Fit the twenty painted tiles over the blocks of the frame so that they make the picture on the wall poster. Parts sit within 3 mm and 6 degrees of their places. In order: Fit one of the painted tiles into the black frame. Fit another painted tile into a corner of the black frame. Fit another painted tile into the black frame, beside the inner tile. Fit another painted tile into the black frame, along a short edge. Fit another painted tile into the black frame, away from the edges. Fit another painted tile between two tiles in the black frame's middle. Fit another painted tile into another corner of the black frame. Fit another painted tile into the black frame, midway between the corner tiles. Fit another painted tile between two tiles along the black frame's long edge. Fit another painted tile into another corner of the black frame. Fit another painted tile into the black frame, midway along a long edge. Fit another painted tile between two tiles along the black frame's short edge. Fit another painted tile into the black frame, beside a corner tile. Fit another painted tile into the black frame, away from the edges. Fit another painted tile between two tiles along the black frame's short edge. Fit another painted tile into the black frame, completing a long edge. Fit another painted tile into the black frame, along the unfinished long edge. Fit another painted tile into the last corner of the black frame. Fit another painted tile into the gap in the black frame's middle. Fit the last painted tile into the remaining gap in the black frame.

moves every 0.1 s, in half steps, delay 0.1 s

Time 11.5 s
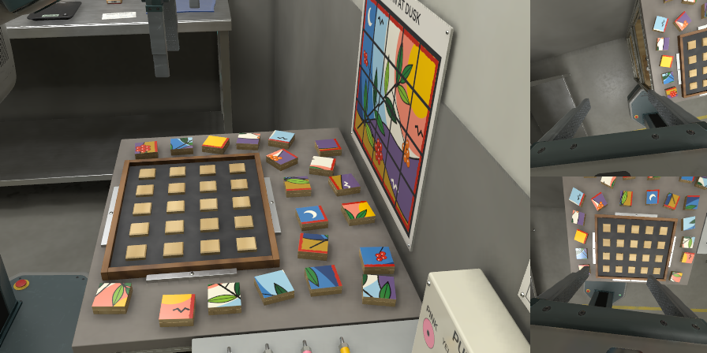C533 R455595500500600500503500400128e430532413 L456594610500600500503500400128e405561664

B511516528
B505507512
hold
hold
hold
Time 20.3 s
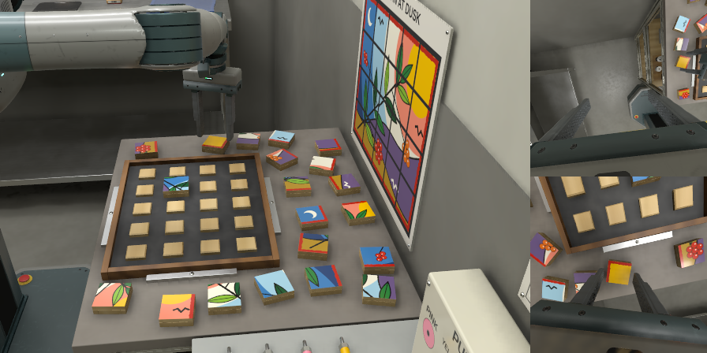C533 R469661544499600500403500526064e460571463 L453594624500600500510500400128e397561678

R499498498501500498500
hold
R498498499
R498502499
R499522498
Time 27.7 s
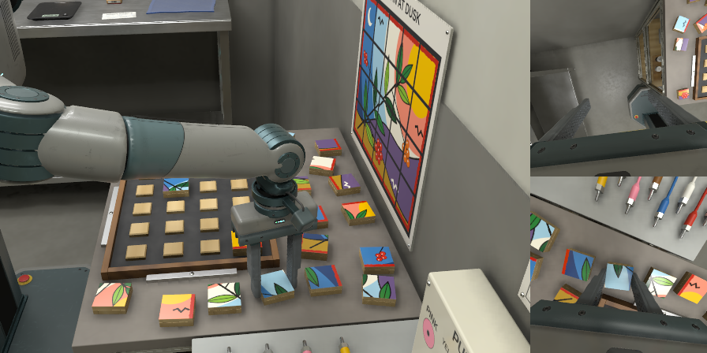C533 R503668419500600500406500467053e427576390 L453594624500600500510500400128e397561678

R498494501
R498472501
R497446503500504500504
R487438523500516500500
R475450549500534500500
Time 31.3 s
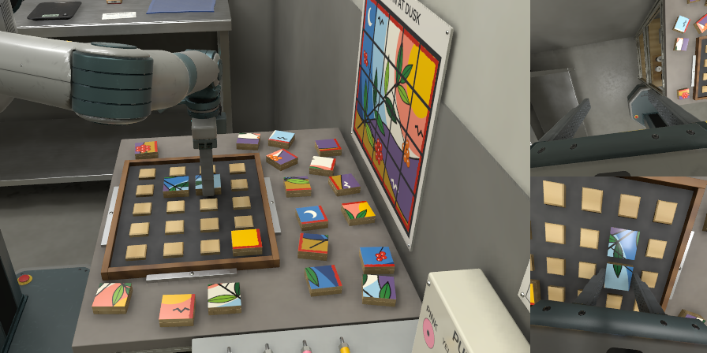C533 R469665496499600499489501599057e448570418 L453594624500600500510500400128e397561678

R517444513501492498500e504470514
R538460528500484500500
R571478551499472502500
R598490572500462500500
R613496585500454500500
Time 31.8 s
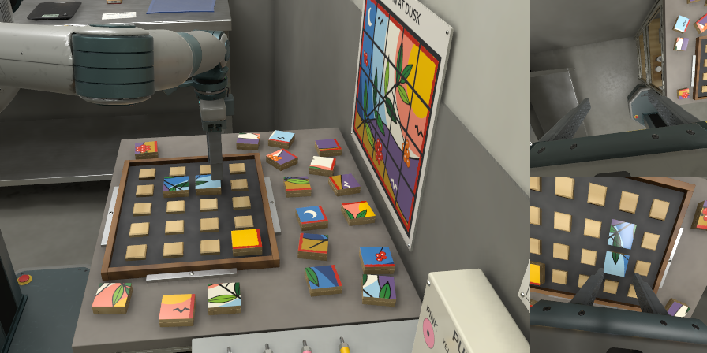C533 R475657500500600500481500598064e450566422 L452594624500600500510500401128e397561678

R616500588501452498500
R617506586501452498500
R612514582501454498500
R595522569501462498500
R571526551501472496500
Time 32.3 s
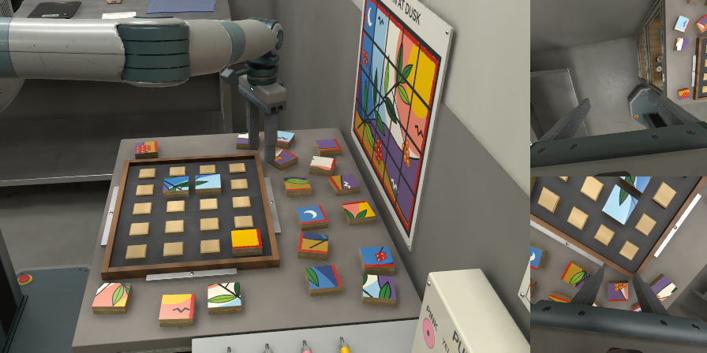C533 R502658521498600499446500584064e459573453 L453594624500600500510500400128e397561678

R542520529501484496500
R518508509501492496500
R504500499
hold
hold
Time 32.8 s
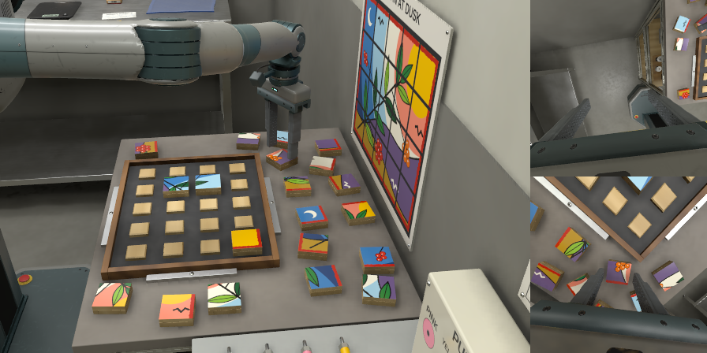C533 R510661526499600499437500578064e460576459 L453594624500600500510500400128e397561678

hold
hold
hold
R499498496
hold
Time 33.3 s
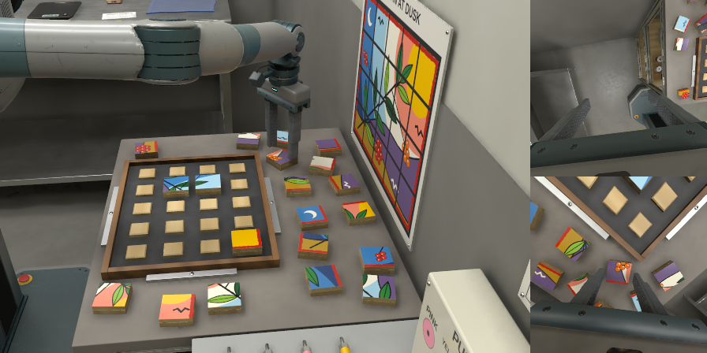C533 R510661526500600500437500578064e460576459 L453594624500600500510500401128e397561678

hold
hold
R497522497
R497542497
R497544497
R499526498500498500482
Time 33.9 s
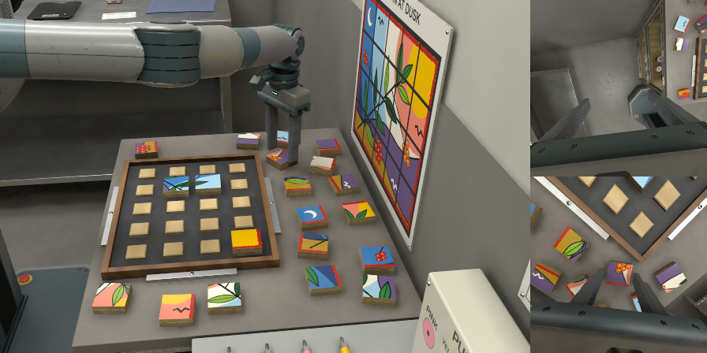C533 R510666525500600499437500578064e460579459 L453594624500600500510500400128e397561678

hold
hold
hold
R496494499
R498470499e499482502
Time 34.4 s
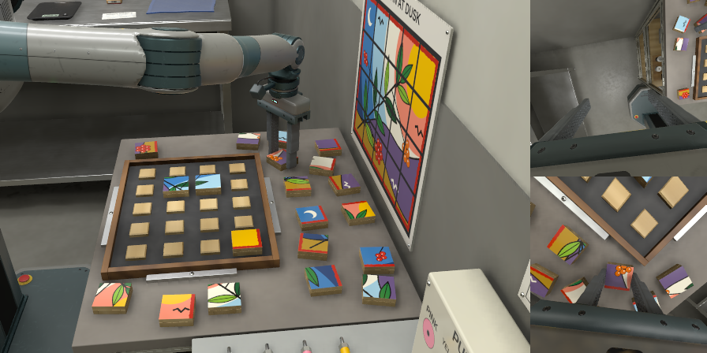C533 R510668525500600499437500577053e460580459 L453594624500600500510500400128e397561678

R495446494500504500504e499466496
R486438477500516500500
R468450451500534500500
R445468416500560500500
R429478386502582501500
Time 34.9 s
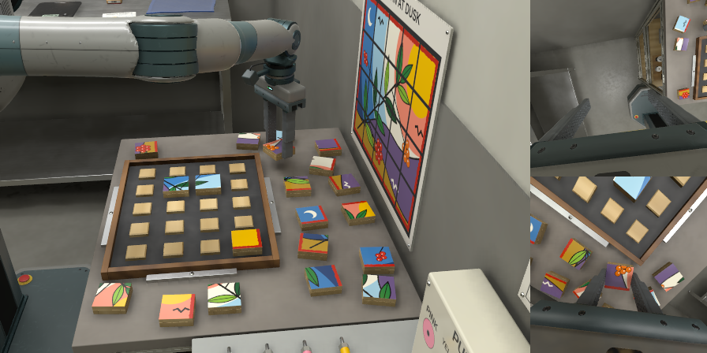C533 R507659521501600499447501585053e460573454 L452594624500600500510500400128e396560678

R417486368501596502500
R411492362501600502500
R409496361499602502500e442480363
R409500361499602502500
R409498361499604502500
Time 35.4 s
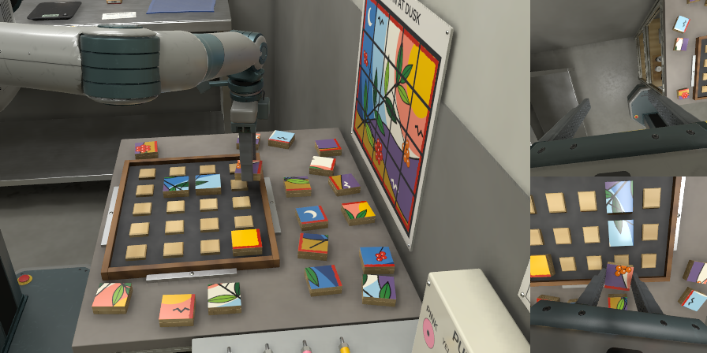C533 R489656493501600500516500599053e450567423 L453594624500600500510500401128e396561678

R409500361501604504500
R409500361499604504500
R409500361499602502500e398504383
R411500362499602502500e387504386
R413502367499600502500
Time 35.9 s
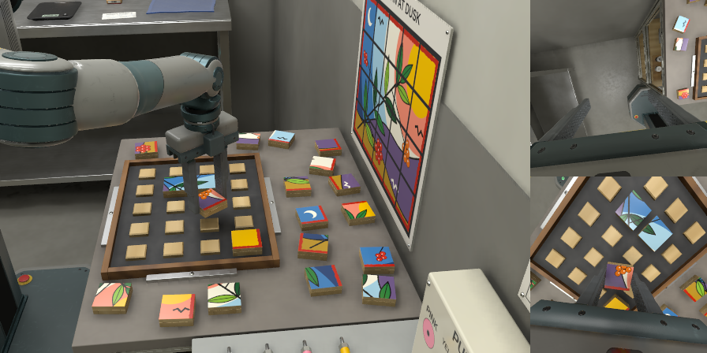C533 R470656463500600500581500559053e431567394 L453594624500600500510500400128e397561678

R426514387499584502500
R443522415499564502500
R466518451498536501500
hold
R495502494
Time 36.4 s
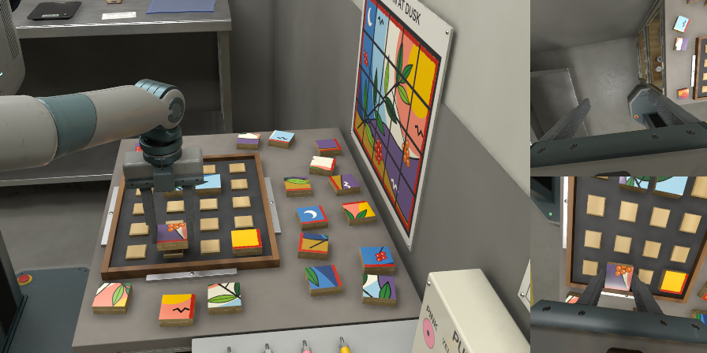C533 R457660443500600500599500511053e409570376 L453594624500600500510500401128e397560678

hold
R498498499500500500500
R498500499
R498512499
R500524500
R499528502
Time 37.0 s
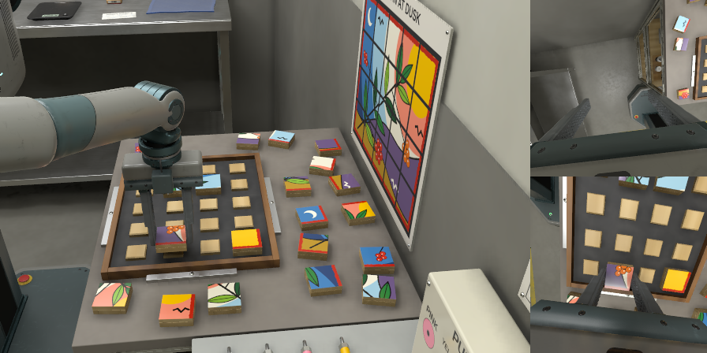C533 R457661443499600500599501511053e409571377 L453594624500600500510500400128e397560678

R499524502
R498516501
R498508499501500498514
R498502499501500498504
hold
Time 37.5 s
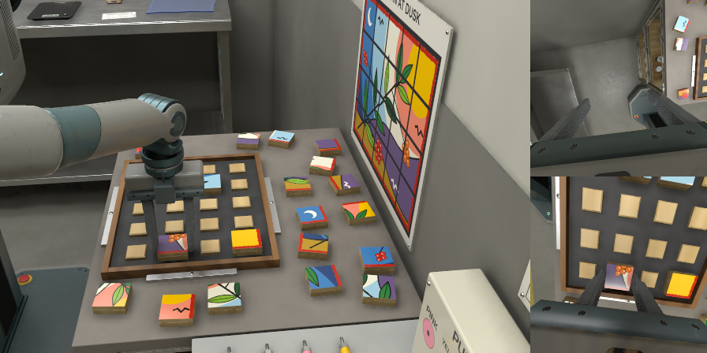C533 R457666443500600500599500511067e410573377 L453594624500600500510500400128e397560678

R498500499
R498494499
R498472499
R495448496500502500507
R484444483
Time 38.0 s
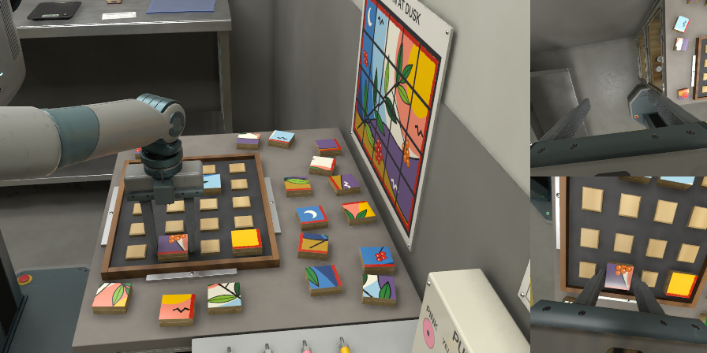C533 R457663443500600500599500511057e408572376 L453594624500600500510500400128e397560678

R470458460500504500500
R448478429499508502500
R430490403500510500500
R417504389500512500500
R417514389500510500500
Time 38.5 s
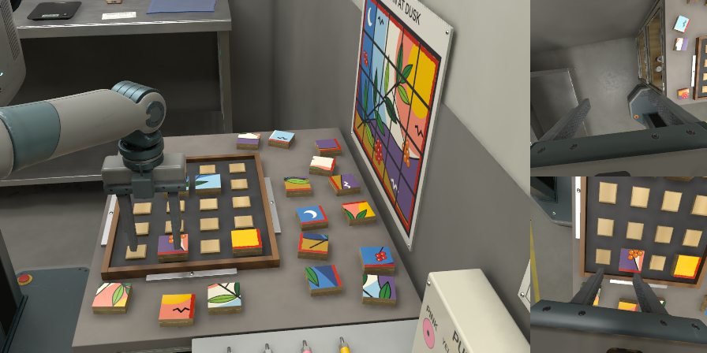C533 R448657430500600500600500506064e388574366 L453594624500600500510500400128e397560678

R429524407499510502500
R447526431
R469518462
R486508483
hold
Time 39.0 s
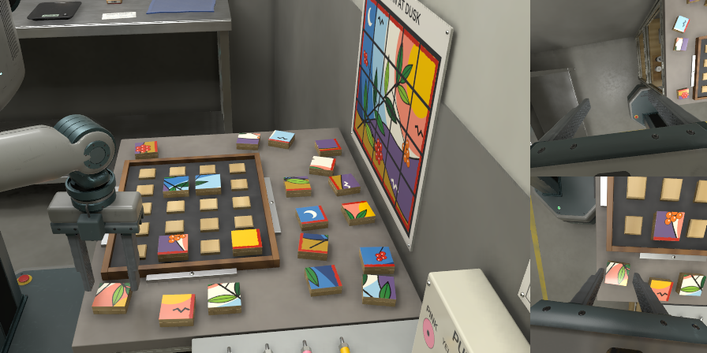C533 R436661413500600501600500501064e370578362 L453594624500600500510500401128e397560678

R498498499500502500500
hold
R498502501
R498522501
R498540501
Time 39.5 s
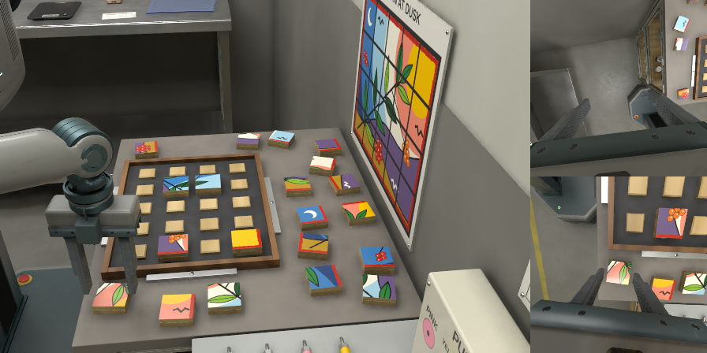C533 R436661413500600501600500500064e369578362 L453594624500600500510500400128e397560678

R498538501
R498522501500500500482
R498508499
hold
hold
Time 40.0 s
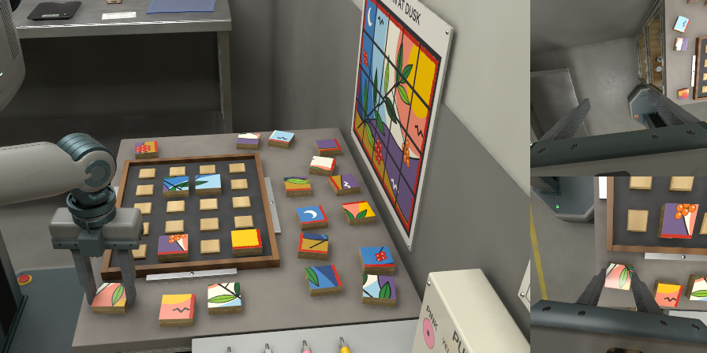C533 R435667413499600501600501500053e371578362 L453594624500600500510500400128e397560678

R498498499
R498474499498500499504
R501450502
R512442518
R526452541500498500500
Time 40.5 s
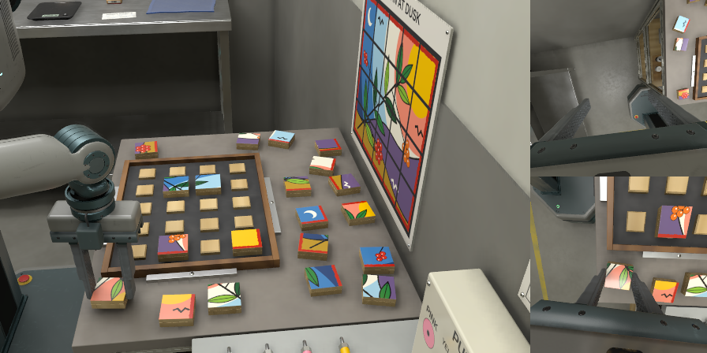C533 R436661413500600500600500500053e370578362 L453594624500600500510500400128e397560678

R549466570500494500500
R567476592500492500500e627466535 Le502502499
R580484606500492500500
R583490611500494500500
R581496615502494499500
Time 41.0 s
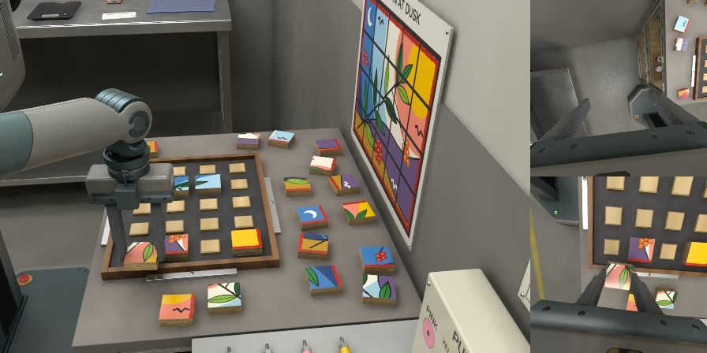C533 R451657432499600499600501504053e397571370 L453594624500600500510500400128e397561678

R581498615502494499500
R581500615502492499500e630476585
R579504610501492498500
R567512592
R549518570501496498500
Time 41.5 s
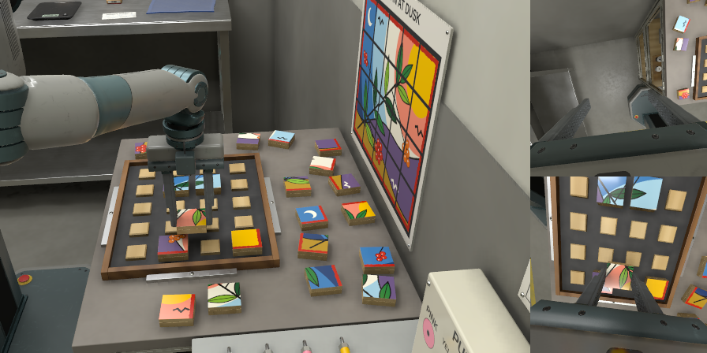C533 R467657455499600500600501509053e420567384 L453594624500600500510500400128e397561678

R526516539
R510508515
R501500502
hold
hold
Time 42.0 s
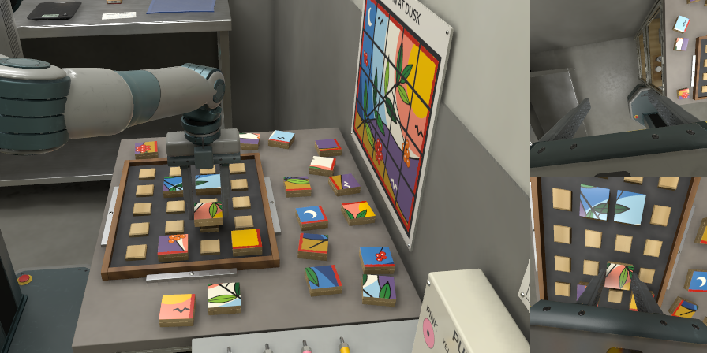C533 R472660462500600500599500510053e429568392 L452594624500600500510500400128e397561678

R498512499
R501524498
R499530498
R499526498
R498516499
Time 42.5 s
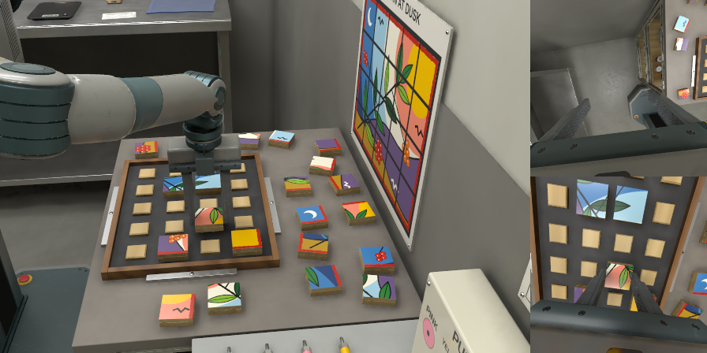C533 R472664461499600500599501510053e429570393 L453594624500600500510500400128e397561678

R498508499500500500514
R498502499500500500504
hold
hold
R498494499
R498470499
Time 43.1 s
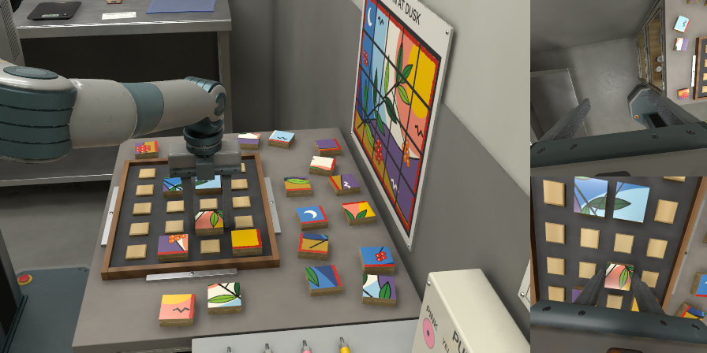C533 R472666461499600500599501510057e429571393 L453594624500600500510500400128e397561678

R499448498500500500507
R502444478
R507458452e475480478
R517478413
R523490384
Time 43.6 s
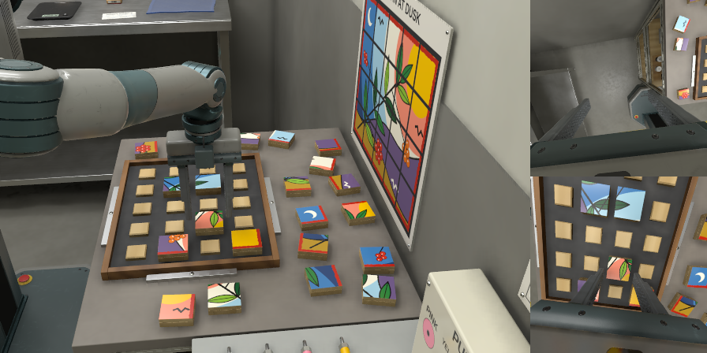C533 R473657456499600500599501511064e424567388 L453594624500600500510500400128e397560678

R527498362
R527500356
R526506358498502499500e448512462
R526514366e458510471
R522522388e472510482
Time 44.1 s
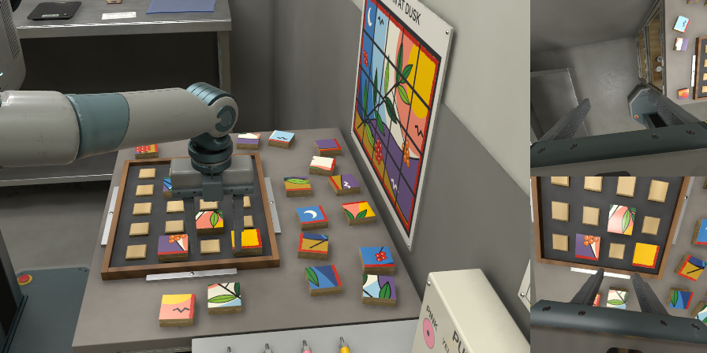C533 R479657427499600501599501510064e411570378 L453594624500600500510500400128e397561678

R516524415e482510489
R508518450
hold
hold
hold
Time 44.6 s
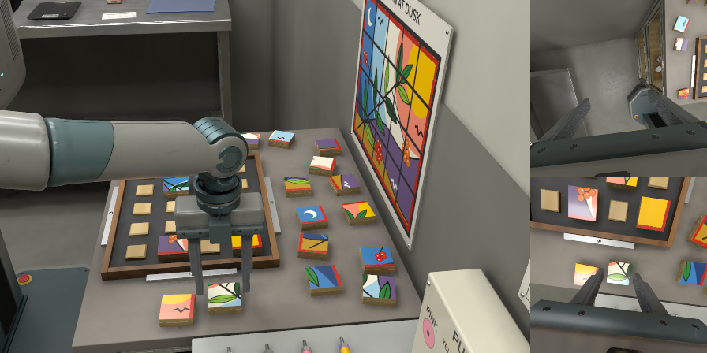C533 R482661412499600500600501510064e409571376 L453594624500600500510500400128e397561678

hold
hold
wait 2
R499496504
hold
hold
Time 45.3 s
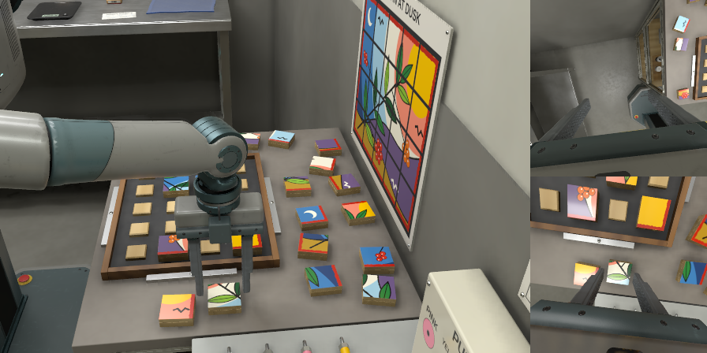C533 R482661413499600500600501510064e409571376 L453594624500600500510500400128e397561678

R498498501
hold
hold
R498522499
R498542499
R498542499
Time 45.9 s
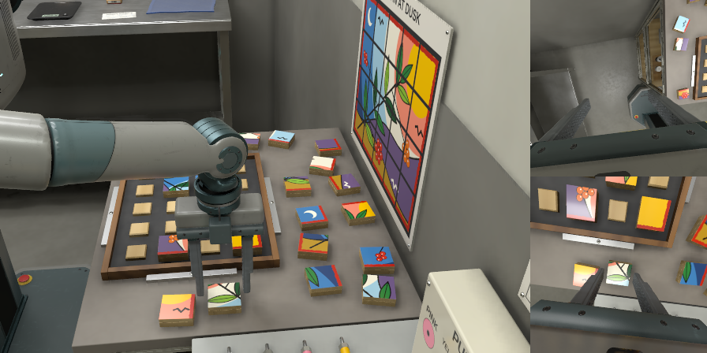C533 R482664413499600500600501510064e410572377 L453594624500600500510500400128e397561678

R498524499501500498482
R498508499
hold
hold
hold
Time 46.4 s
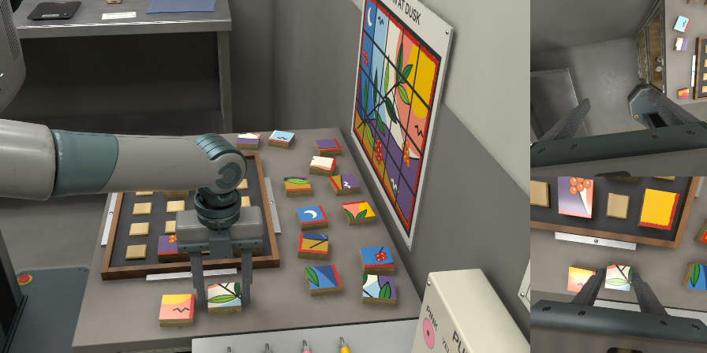C533 R482668413500600500600500510053e410573377 L453594624500600500510500400128e397561678

hold
R499492502
R499470502
R499446504500498500504
R494444515500482500500
R491456531500460500500
